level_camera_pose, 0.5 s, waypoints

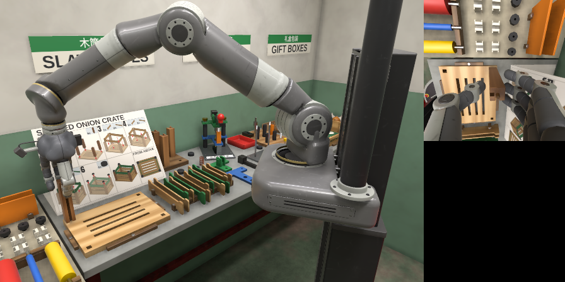R -441 428 783, -6 100 6, -63 -9 77, 37, tips 0 -31 176, 30 28 178, 0 29 178, -30 28 178. Base. Camera 570, 0 34 94, 100 0 0
R390607446494600506437491577037t500500500i500500500m500500500r500500500 B500500500

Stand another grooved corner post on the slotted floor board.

R392598448494600506437491577037i500501501m500501500r500501501 B500500501
